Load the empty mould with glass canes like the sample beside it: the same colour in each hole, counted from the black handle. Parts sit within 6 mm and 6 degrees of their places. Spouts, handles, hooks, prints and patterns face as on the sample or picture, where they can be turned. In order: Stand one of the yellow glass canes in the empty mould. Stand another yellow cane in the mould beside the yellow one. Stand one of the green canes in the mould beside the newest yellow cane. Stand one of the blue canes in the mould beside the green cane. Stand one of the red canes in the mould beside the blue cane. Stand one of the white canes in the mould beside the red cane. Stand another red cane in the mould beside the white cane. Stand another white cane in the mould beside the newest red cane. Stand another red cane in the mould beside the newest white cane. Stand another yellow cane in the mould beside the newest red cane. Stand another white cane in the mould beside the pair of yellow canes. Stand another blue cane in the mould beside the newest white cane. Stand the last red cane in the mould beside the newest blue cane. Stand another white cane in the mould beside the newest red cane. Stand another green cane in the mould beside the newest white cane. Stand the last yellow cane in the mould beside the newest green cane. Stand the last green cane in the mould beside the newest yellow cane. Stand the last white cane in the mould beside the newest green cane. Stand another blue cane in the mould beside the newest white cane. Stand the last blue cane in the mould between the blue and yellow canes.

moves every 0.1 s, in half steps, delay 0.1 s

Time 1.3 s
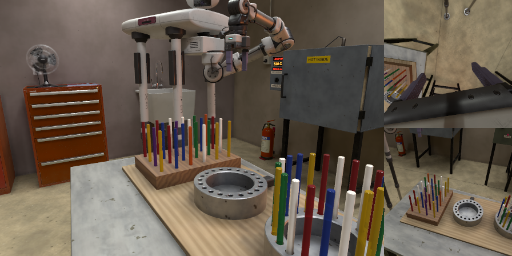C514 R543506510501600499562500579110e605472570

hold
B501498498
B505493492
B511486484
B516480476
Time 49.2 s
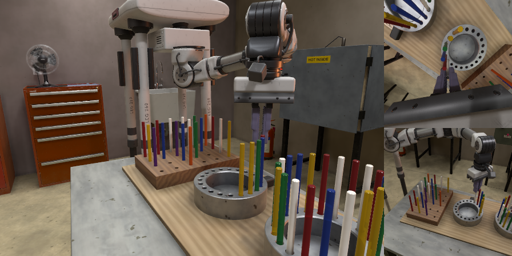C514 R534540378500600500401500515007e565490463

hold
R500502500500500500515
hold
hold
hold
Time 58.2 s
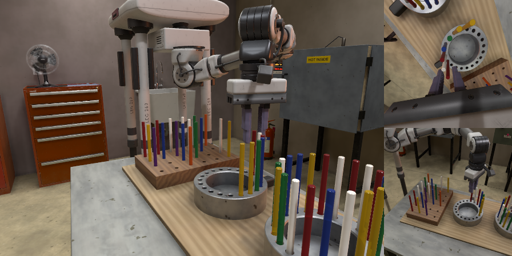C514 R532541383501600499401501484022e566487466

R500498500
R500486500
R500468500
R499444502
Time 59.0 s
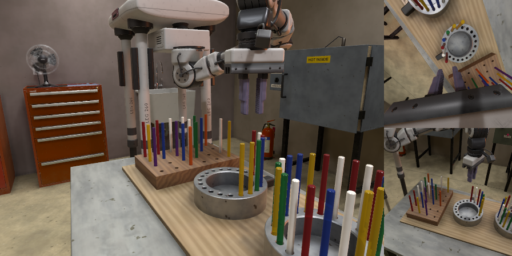C514 R530523390501600499402501480022e567479472

R473498595502480501500
R472516597502478501500
R473522595502480501500
R471524595502480501500
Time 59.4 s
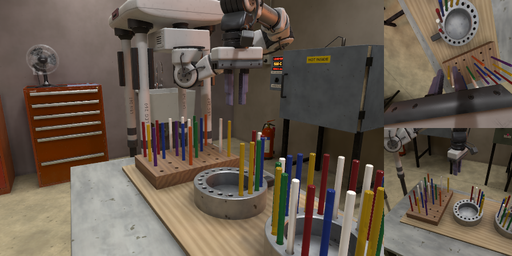C514 R524525410501600499406501466022e573475486

R473526591502478501500
R478532574501482503500
R483536554501488503500e514514531
R490534531
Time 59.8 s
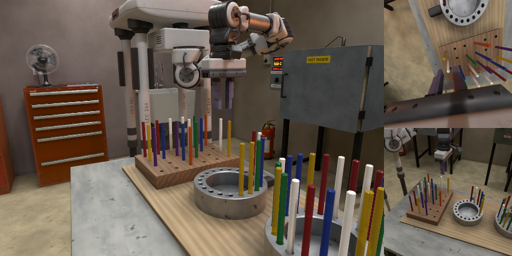C514 R519531426500600499411500455022e576476496

R497528512
R499516502
R500504500500500500500
hold
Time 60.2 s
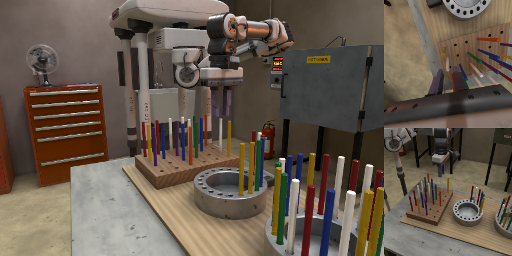C514 R519535428500600499411500454022e577477497

R500500500
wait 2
R500516500
R500532500
R500538500
R500532500
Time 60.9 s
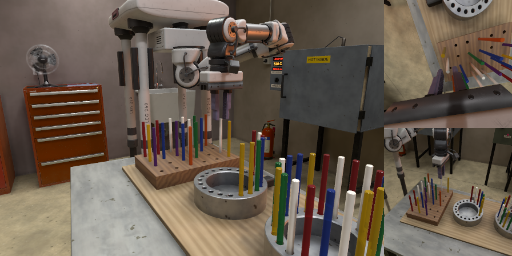C514 R519540428500600499411500454022e578479496

R500520500
hold
hold
R499498502500500500478
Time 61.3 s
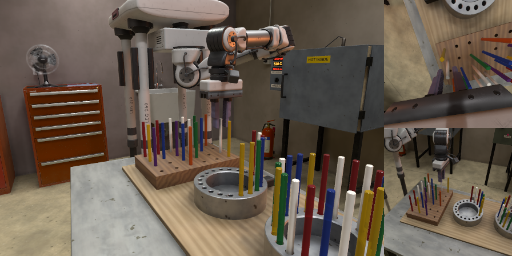C514 R519543427500600499411500454022e578480496

hold
R500500500
hold
hold
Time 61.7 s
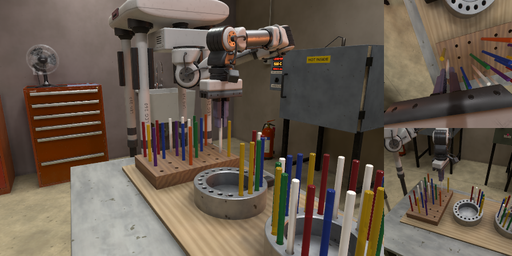C514 R519543428500600499411500454008e578480496

hold
R500498500
R500484500
R500462500
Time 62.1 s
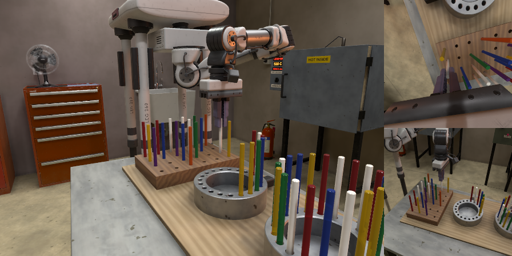C514 R519542428500600499411500454007e578480496

R501432498e494480504
R501408498e497496496
R500394500e494492493
R502392496e486472493
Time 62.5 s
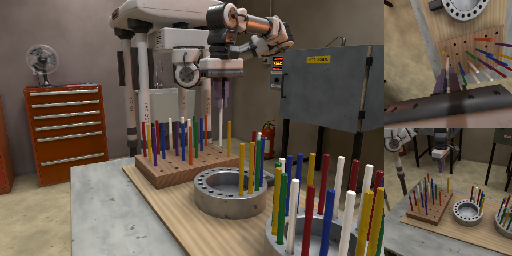C514 R519524427500600499411500454007e577477496

R507396477e477458483
R511412452e474464466
R518456424
R523502405
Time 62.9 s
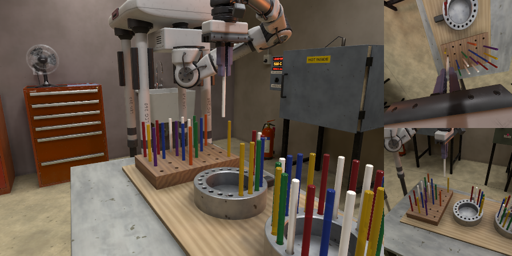C514 R521506418500600500411500454007e572470489

R526536397499500497500
R525552399
R524558403
R522562411
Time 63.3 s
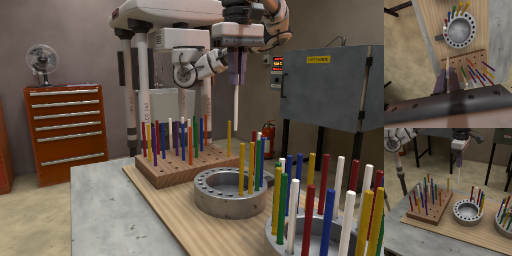C514 R526515397501600500411501454007e567475475

R516568433
R512570457
R506556478
R501538494
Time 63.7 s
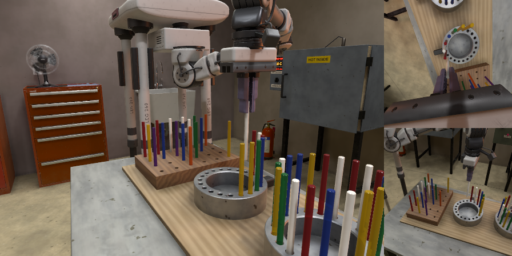C514 R529528387501600500411501454007e566481468

R500520500
hold
hold
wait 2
R499504502
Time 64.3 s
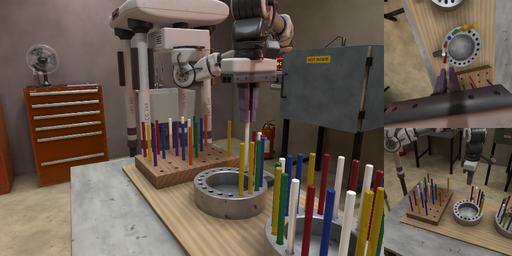C514 R529530387501600499411501454007e566482468

R499510502
R500516500
R500522500
R500530500
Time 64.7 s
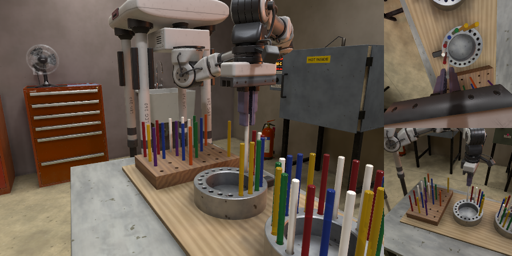C514 R529533387501600499411501454007e567484468

R500534500
R500530500
R500524500
R500514500
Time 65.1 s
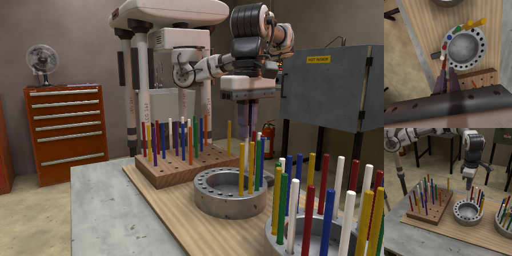C514 R529540387501600499411501454007e568487468

hold
hold
R500502500500500500515
hold
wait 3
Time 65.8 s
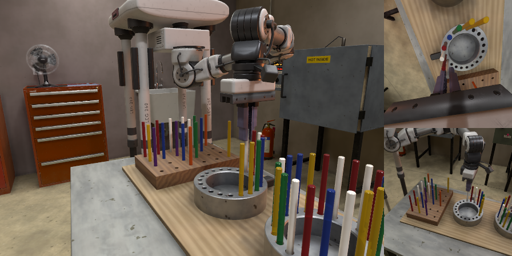C514 R529541387501600499411501454017e568487468

hold
R500490500
R500474500
R497448501
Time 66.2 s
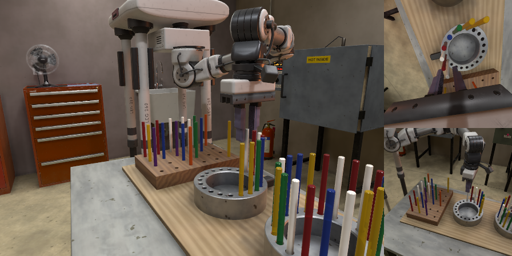C514 R529539387501600499411501454022e567486468

R496422503
R476422518500498500500
R444452540500494500500e494474508
R421482555500490500500e498484508
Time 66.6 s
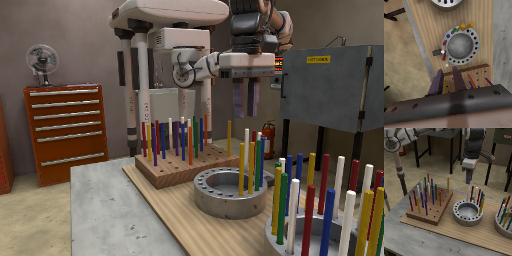C514 R525525389501600499412500453022e566479470

R412500560502486501500
R410508564502484501500
R408512565502484501500e493490497
R408512563500484500500e493512481
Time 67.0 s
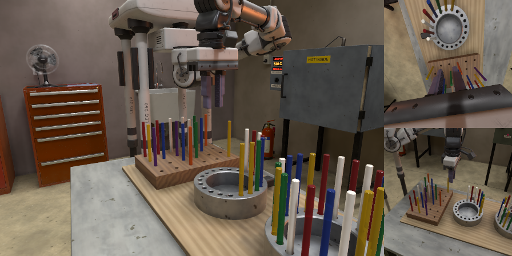C514 R506525403501600499417501444022e565475470

R410512564500482500500e490514475
R411512562501482503500
R410512564501484503500e477502469
R418516556502486501500e477516460
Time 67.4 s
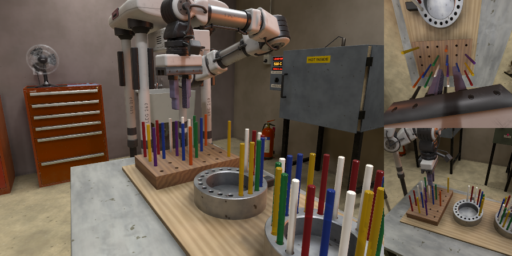C514 R487527416501600499425500434022e561477465

R434526546502488501500e478516463
R454532531500492500500
R477530516
R493522506
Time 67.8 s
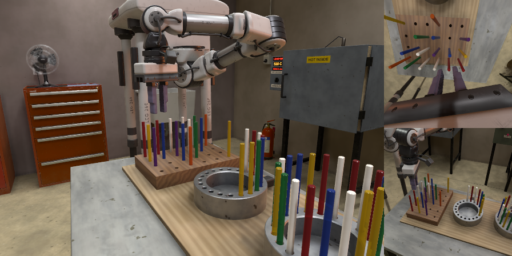C514 R474533425501600499430500429022e557479459

hold
hold
hold
hold
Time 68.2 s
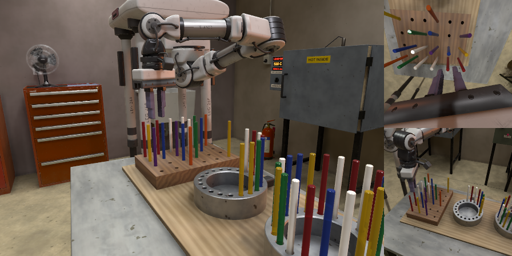C514 R474535425501600499430500429022e557479459

hold
R501516498
R501534498
R500538500
R500532500
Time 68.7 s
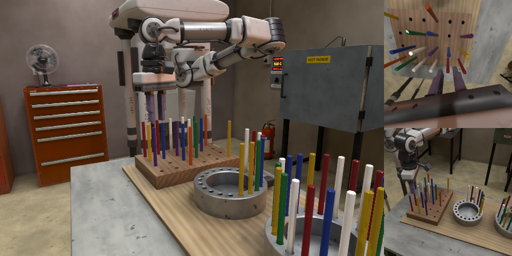C514 R474540425501600499430500429022e558481458

R500520500
hold
hold
R500498500500500500478
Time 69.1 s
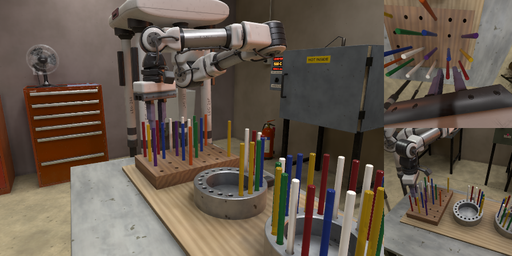C514 R474543425501600499430500429022e558482458

hold
R500500500
hold
hold
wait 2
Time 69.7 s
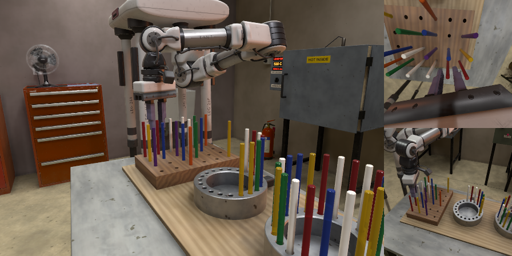C514 R474543425501600499430500429020e558482458

hold
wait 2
R500498500
R500484500
R500464500
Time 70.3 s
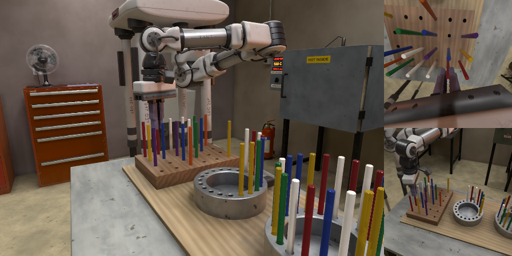C514 R474543425501600499430500429007e558482458

R500434500
R502410501e494466513
R501396498e492466512
R504394497
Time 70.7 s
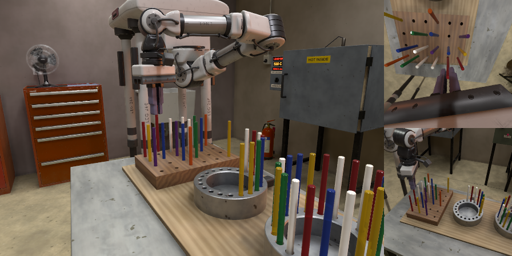C514 R474527425500600499430500429007e557475460

R518398486
R537408473
R560436458
R579466445
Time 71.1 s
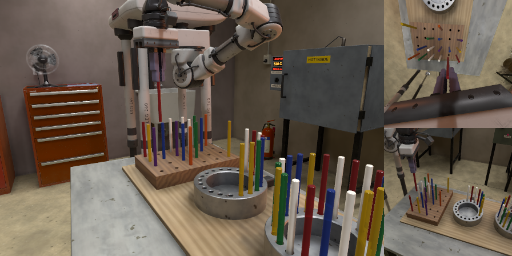C514 R479506421500600499430500429007e557469464

R589494438e527526513
R589512438
R587522437
R587528437
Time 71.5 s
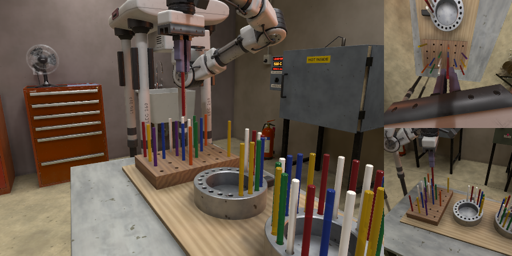C514 R498505408500600500430500429007e562475467

R586532439
R585538441
R577550446
R564564453e513528502
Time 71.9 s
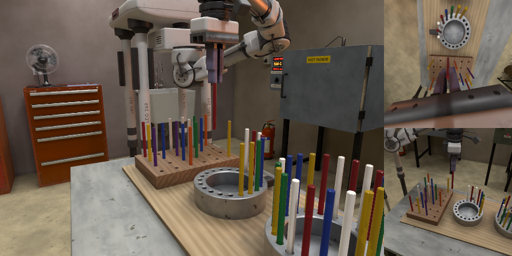C514 R517512395500600500430500429007e565481467

R544572468e510514507
R524570482e510516507
R507554494
R501536498
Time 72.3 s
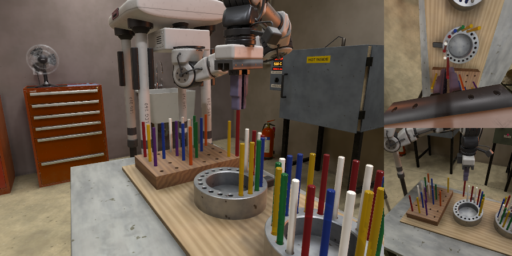C514 R525527389501600500430500429007e567485468

R499516502
R499504502
hold
hold
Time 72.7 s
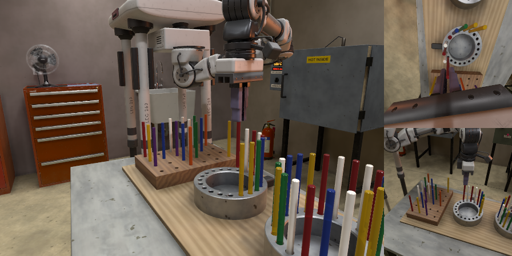C514 R525530390501600499430500429007e567486468

hold
R501506498
R499512497
R499516497
R500520500
R502528501
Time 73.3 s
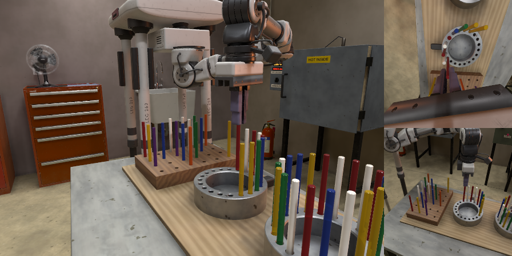C514 R525533389501600500430500429007e568488467

R500534500
R500532500
R500524500
R500512500
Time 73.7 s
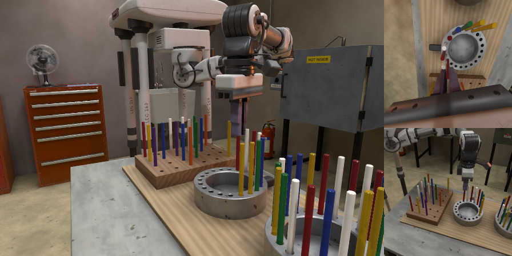C514 R525540389501600500430500429007e568491468

hold
hold
R500502500500500500515
hold
hold
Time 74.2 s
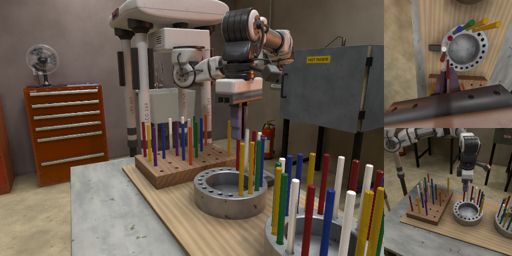C514 R525540389501600500430500429007e568491467

hold
R500500500
hold
R500490500
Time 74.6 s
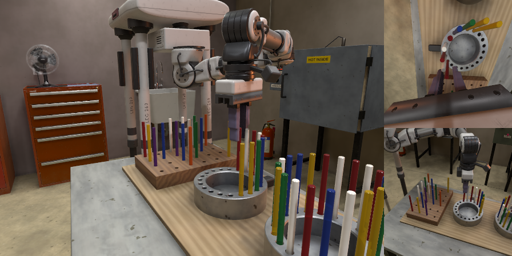C514 R525541389501600500430500429022e568491468

R500476500
R499450502
R500424504
R499428526500494500500
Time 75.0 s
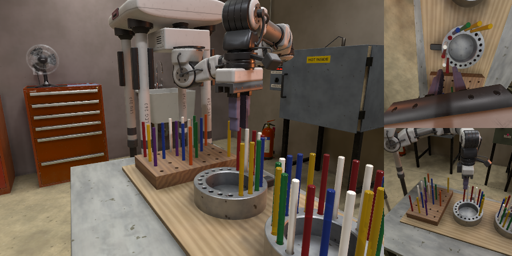C514 R525531390501600499430500429022e567486468

R498458565500482500500
R497490596500474500500
R496512607499472502500
R497528596501472503500e536510574
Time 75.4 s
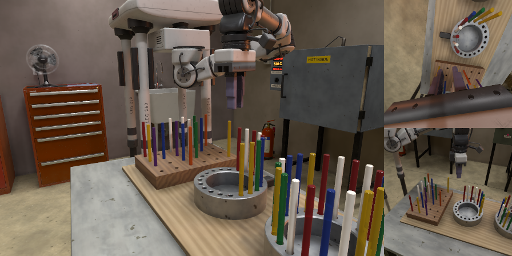C514 R524526407501600498442499418022e574482482

R497536576502472501500e526514557
R496538551502478501500
R499534526
R498524508
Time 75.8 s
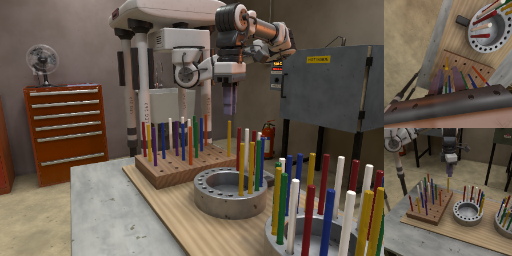C514 R524534419501600499455499411022e578484491

hold
hold
R500500500
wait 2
R502518501
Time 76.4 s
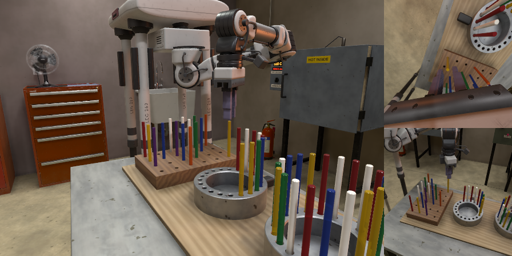C514 R524535419500600499455500411022e578485491

R502534501
R500538500
R500532500
R500518500
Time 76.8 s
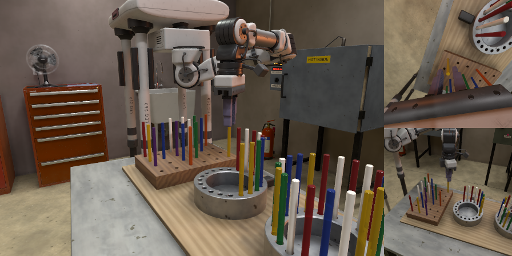C514 R524541419500600499455500411022e579488491

R500506500
hold
R500500500500498500478
hold
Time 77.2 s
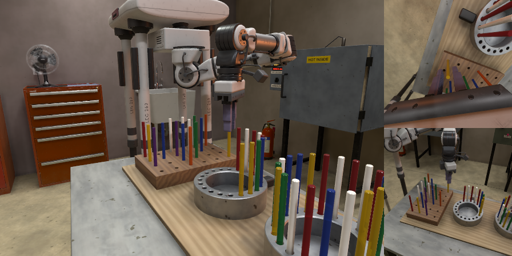C514 R524543419500600499456500410022e579488491

R500500500500500500500
hold
hold
hold
R500492500
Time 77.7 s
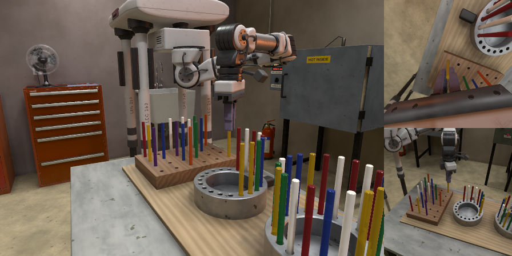C514 R524543419500600499456500410007e579488491

R500476500
R500448500
R500420500
R499416479
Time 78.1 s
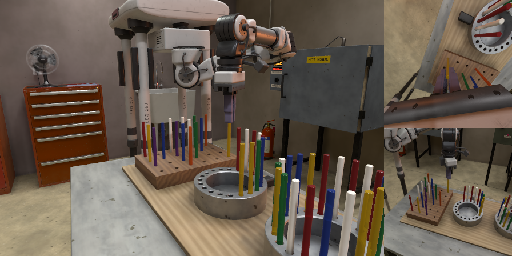C514 R524533419500600499456499410007e578483491

R494434446
R489462415e466486426
R486490398e462500416
R488512404e462508420
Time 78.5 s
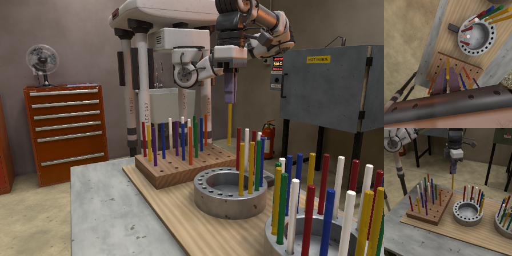C514 R522523403500600500456500410007e571479478

R490526418e468512436
R493532444e480516457
R498532472e492516479
R499524493498500499500e501512494
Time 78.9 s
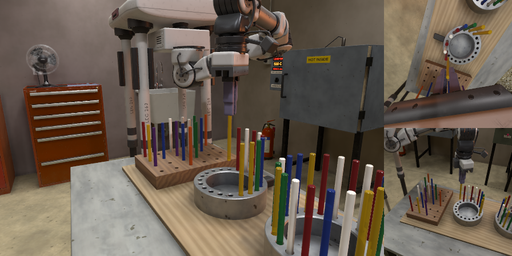C514 R520529391500600500456500410007e566482468

hold
hold
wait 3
R502506501
R502512501
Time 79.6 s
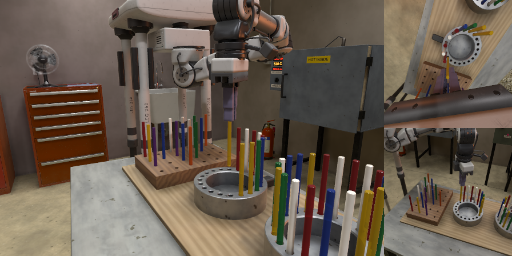C514 R520530391501600499456500410007e566483468

R502518501
R500522500
R500528500
R500534500
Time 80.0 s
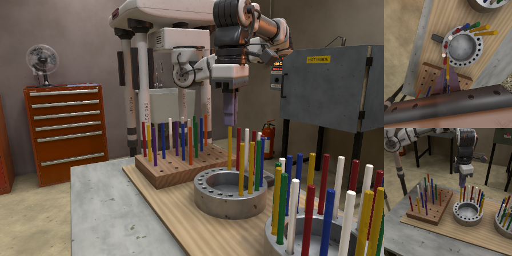C514 R520535391501600499456500410007e567485468

R500532500
R500524500
R500512500
R500504500
